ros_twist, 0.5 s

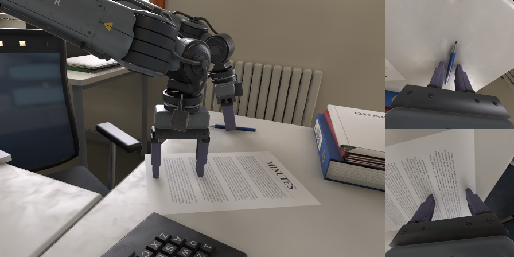R 501 -55 13, 0 0 -100, -93 -38 0, 75. L 578 235 17, 26 3 -97, -11 99 0, 28. Base. Camera 608 -538 291, -16 92 -36, 98 20 7

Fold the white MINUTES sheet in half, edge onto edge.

right_twist: {linear: {x: -0.042, y: 0.013, z: 0.000}, angular: {x: 0.00, y: 0.00, z: 0.88}}
right_gripper: {position: 0.075}
left_twist: {linear: {x: -0.066, y: -0.024, z: 0.097}, angular: {x: -0.35, y: -0.75, z: 0.33}}
left_gripper: {position: 0.038}
cmd_vel: {linear: {x: 0.000, y: 0.000}, angular: {z: 0.000}}
